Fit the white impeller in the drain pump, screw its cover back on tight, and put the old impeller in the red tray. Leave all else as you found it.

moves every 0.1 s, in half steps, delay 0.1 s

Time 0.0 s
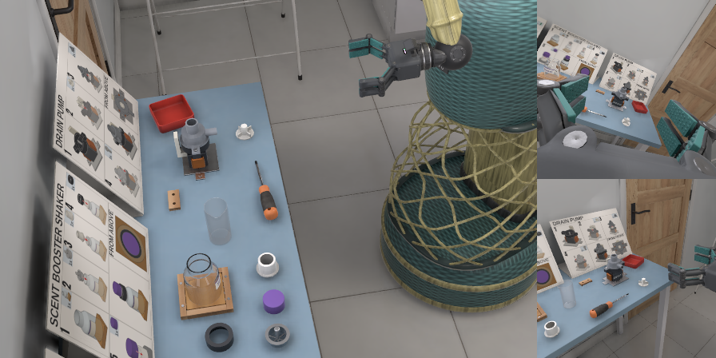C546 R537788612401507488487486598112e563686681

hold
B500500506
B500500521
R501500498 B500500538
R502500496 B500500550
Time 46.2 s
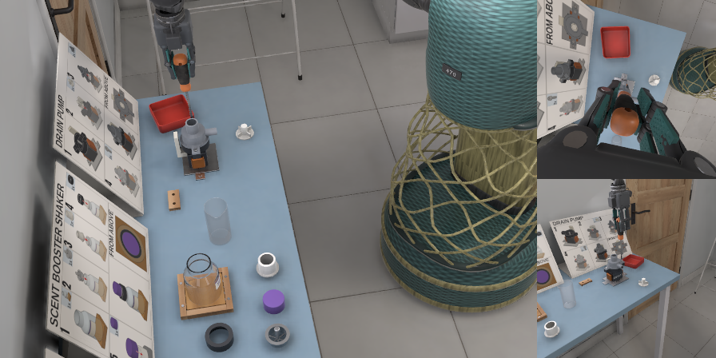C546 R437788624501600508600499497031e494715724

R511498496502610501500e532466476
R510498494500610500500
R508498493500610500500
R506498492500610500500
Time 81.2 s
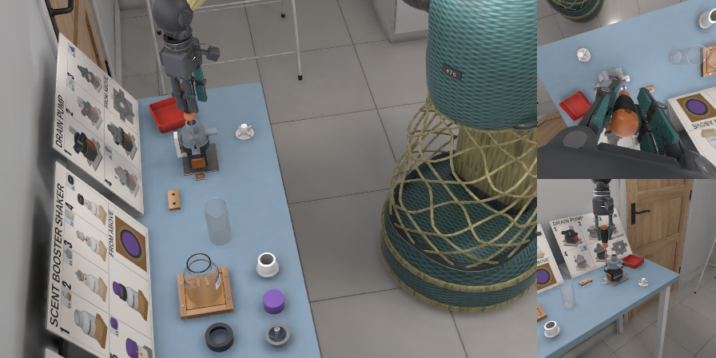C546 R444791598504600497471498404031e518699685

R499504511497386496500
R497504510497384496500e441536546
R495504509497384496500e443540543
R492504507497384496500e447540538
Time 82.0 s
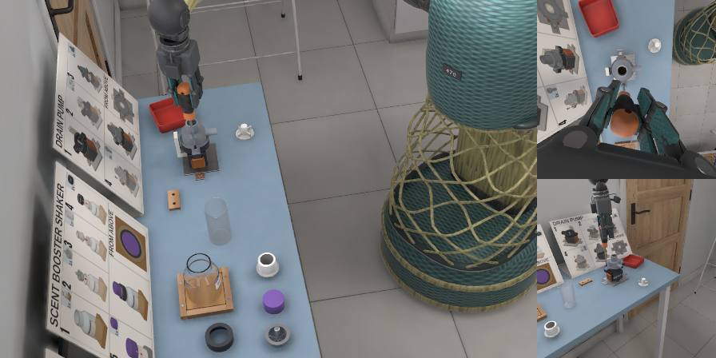C546 R441791601502600507599499487031e497713701

R491504495499388497500e462540521
R492504494499388497500
R493504492499390497500
R496504491499390497500
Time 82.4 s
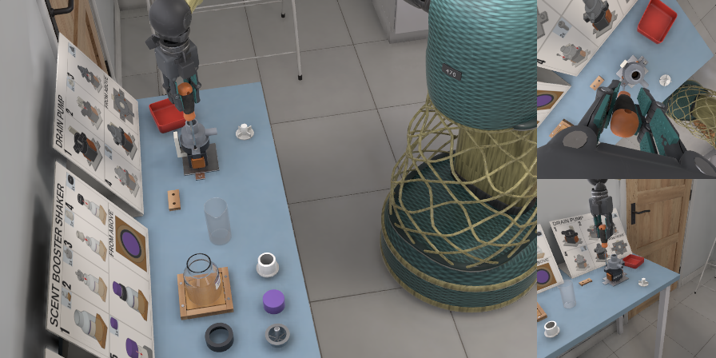C546 R438791600496600507568498573031e489721706

R498504490499388497500e468538519
R499504488499390497500e468540519
R501504489499390497500e473536518
R503504490499390497500e475534519
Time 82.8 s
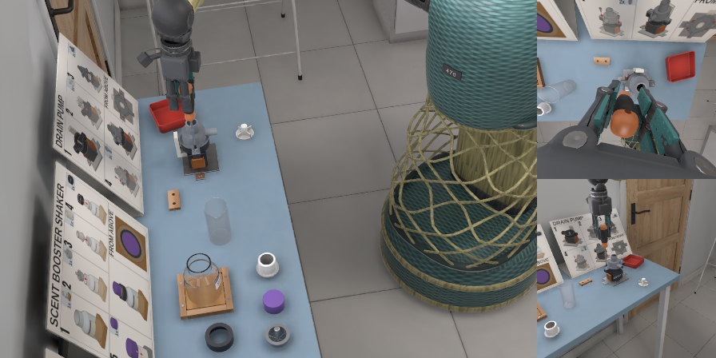C546 R438791598493600503502497600031e485727708

R505504491498396499500e475534519
R506504492498406499500e478532518
R505504494498422499500
R504504496498440499500
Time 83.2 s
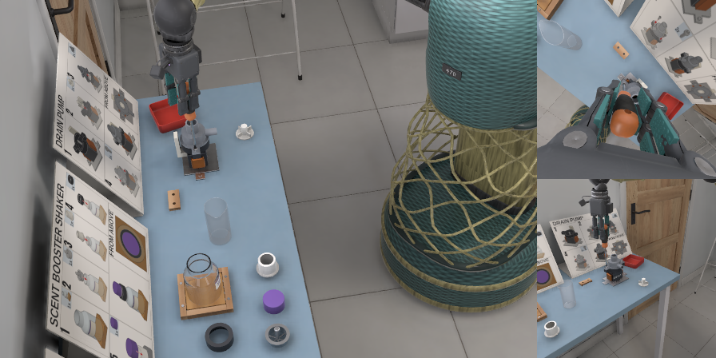C546 R439791596493600498429497570031e479734712

R504504497498460499500
R502504496498478499500
R501504498498490499500
hold
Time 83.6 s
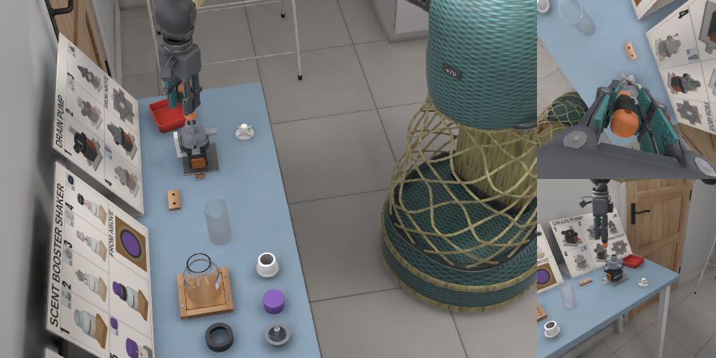C546 R439791596494600497416497555031e479735713

R501504498
hold
hold
R501498498
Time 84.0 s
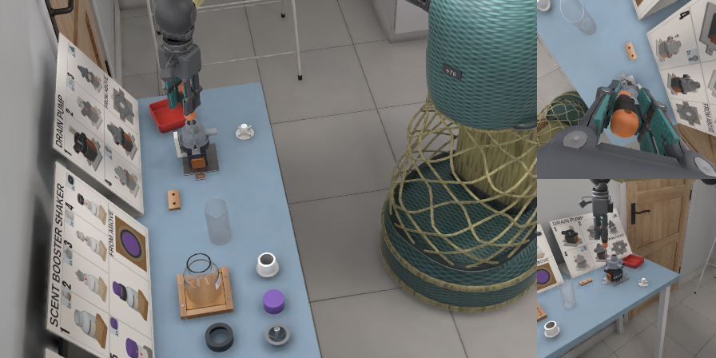C546 R440791596494600497416497555031e479735713

R500490500
R497484501501514498500
R496482503500538500500
R498490504500564500500e511484492
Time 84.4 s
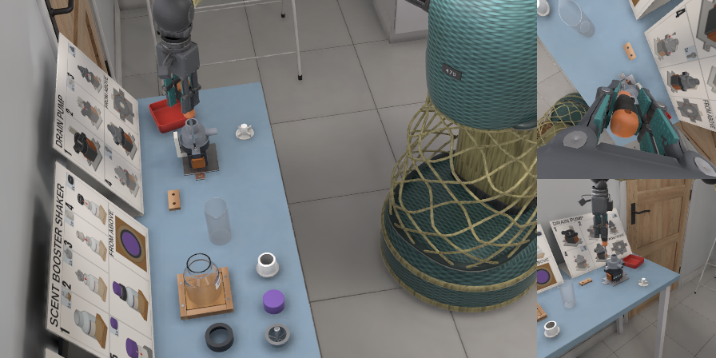C546 R439789596494600497421497561031e479735713

R497496505500588500500e514480489
R495500509502600501500
R497498510502604501500
R500496509502604501500e519472485
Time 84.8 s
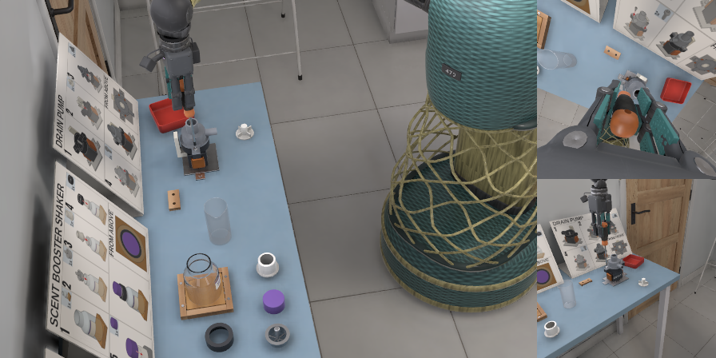C546 R438788598494600501477497597031e483730711

R502496510500606500500e518476487
R502500510500610500500e523472485
R506500510502610501500e526470484
R510496507502610501500e526468484
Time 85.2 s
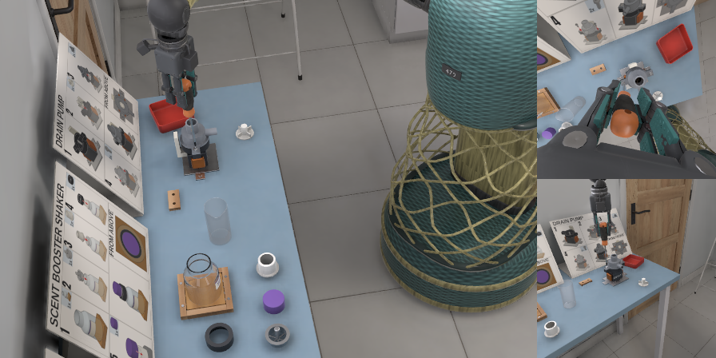C546 R438788600497600505556498583031e487723708

R510498507500610500500e526470484
R511498505500610500500e528470485
R512498504501608498500
R512498499500610500500
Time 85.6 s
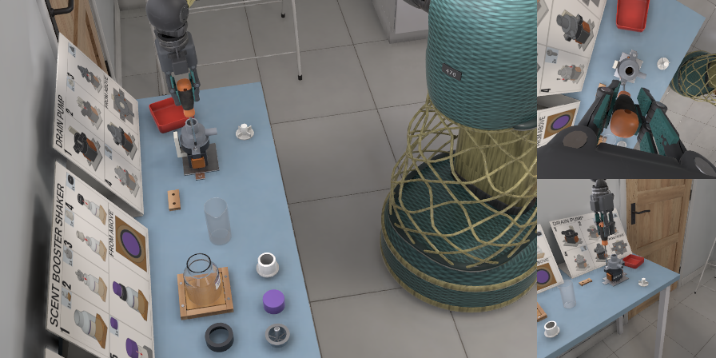C546 R440788601502600506599497514031e493717704

R513498497502612501500
R513498496502610501500e535468480
R512498495500610500500e535470480
R508498493500610500500e539470475
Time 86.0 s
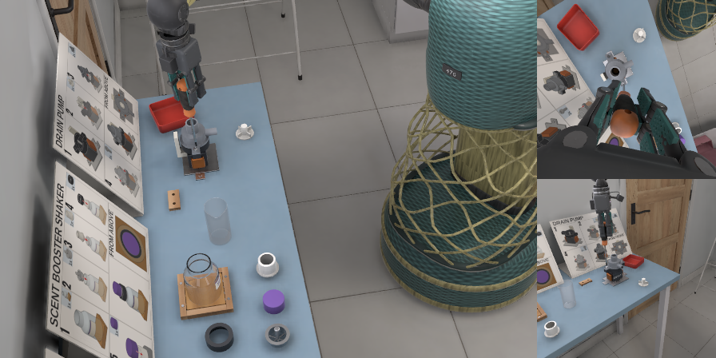C546 R443788601506600503576498435031e501709700

R507498490500610500500
R505498489502610501500
R504496488502608501500
R501498489500610500500e550474458
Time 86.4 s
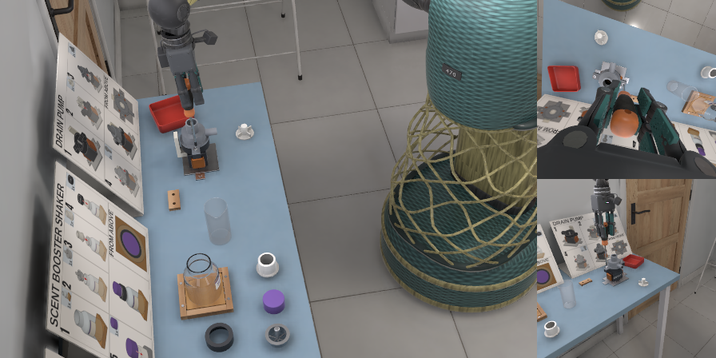C546 R444788598506600497492498400031e514701690

R496498489500610500500e549478456
R496500491502610501500e554480447
R496500491502608501500e559484440
R493498492501610503500e559490436
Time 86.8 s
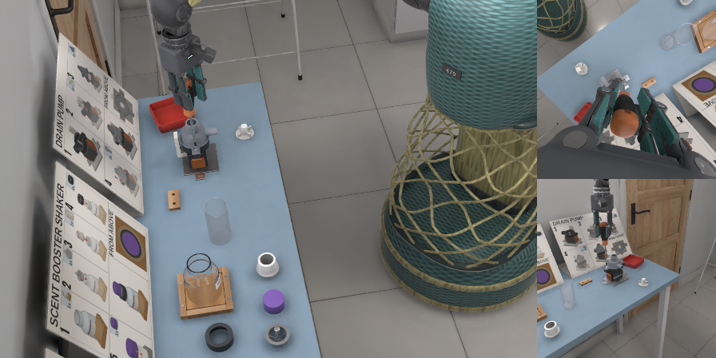C546 R443789596502600494420498439031e525697678

R491496495501610503500
R490498497500608500500
R490500497500608500500
R491500500502602501500
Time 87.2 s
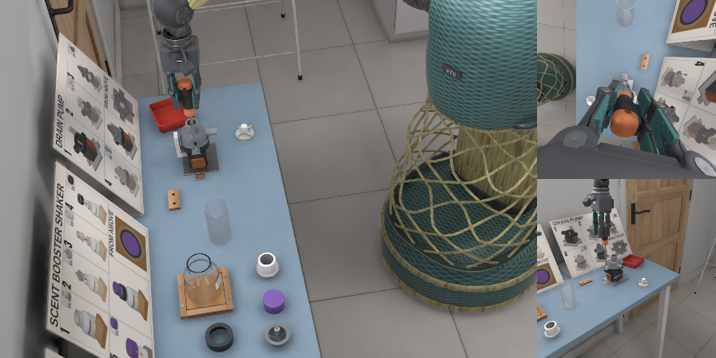C546 R441788595498600494400498508031e535696667

R492500503502586501500
R494500504502566501500e525512459
R496502503502542501500
R499504502502524501500
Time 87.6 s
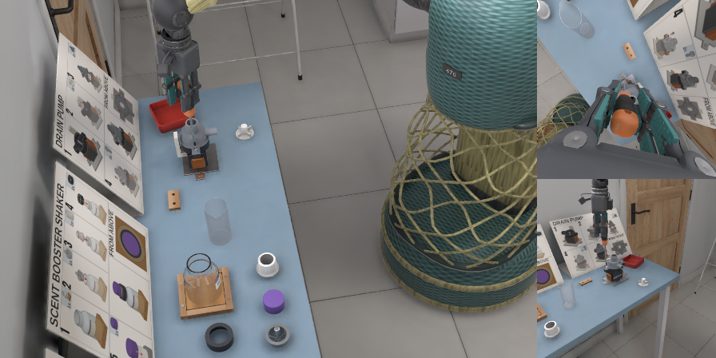C546 R439788596495600497422498563031e543699654

hold
R502502501500502500500
hold
R500500500
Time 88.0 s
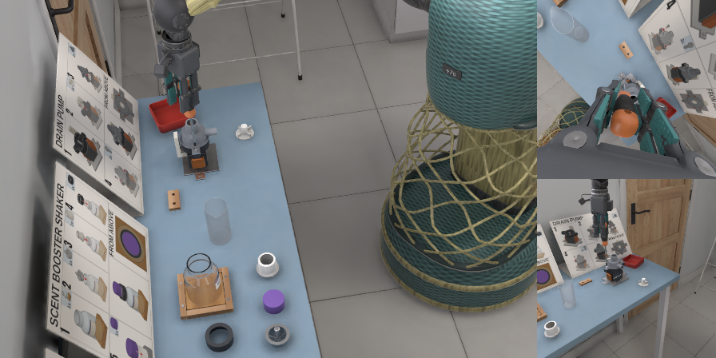C546 R439789596494600498427497568031e544700652

hold
hold
R501502498
R501506498
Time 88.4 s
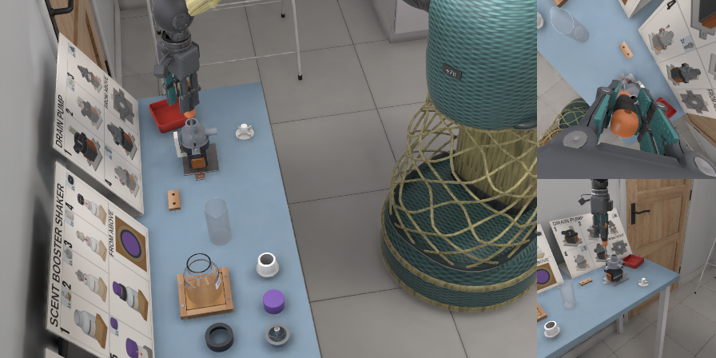C546 R439790596494600498427497568031e544700652

R501508498
R503508499500496500500
R503506499500472500500
R506504496498444499500
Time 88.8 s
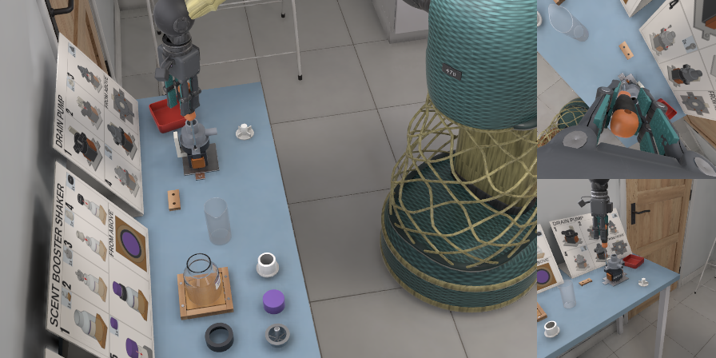C546 R439791596494600498424497565031e544701652

R507504499498416499500
R510504498498396499500e448484577
R511504501497388496500
R510504503497384496500
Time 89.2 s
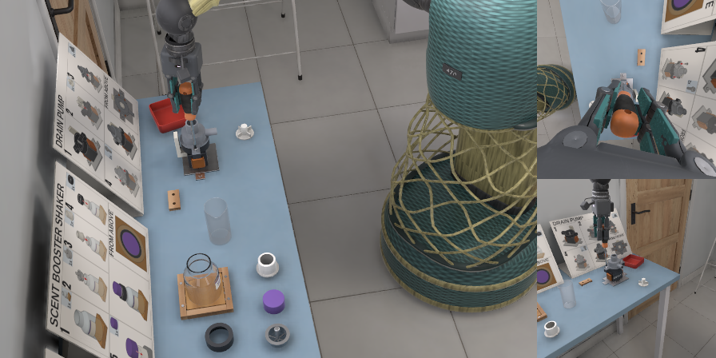C546 R442791595496600495400496493031e534697667

R509504505497384496500
R509504505497384496500e430508577
R507504508497386496500e429516574
R506504510497386496500e432522568
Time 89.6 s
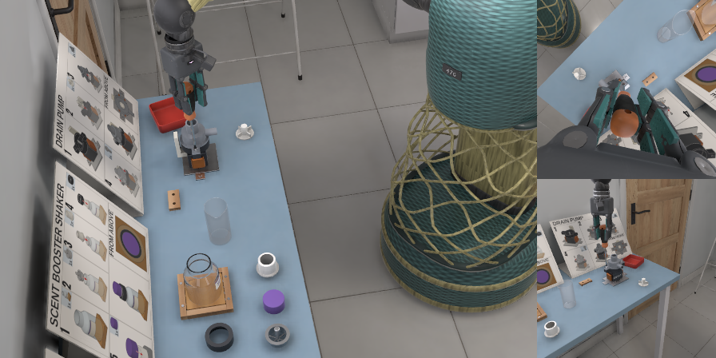C546 R444791597502600495441498419031e521698682

R504504511497384496500e432528564
R502504510497384496500e435530557
R497504510496384498500e440534552
R495504509496384498500e442538549
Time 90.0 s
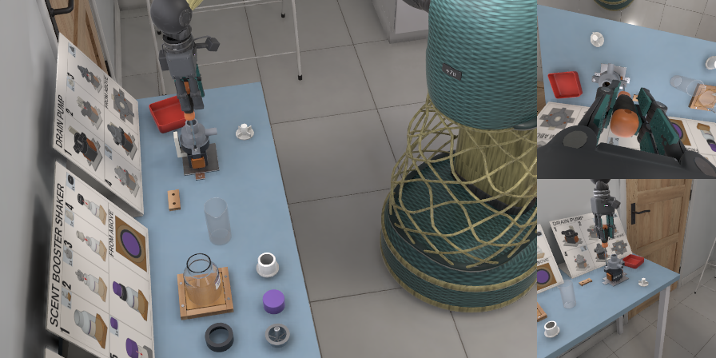C546 R444791599505600500525499403031e509704693

R494504508497386496500
R492504507496386496500
R491506504496384496500
R489506504497384496500e452540532
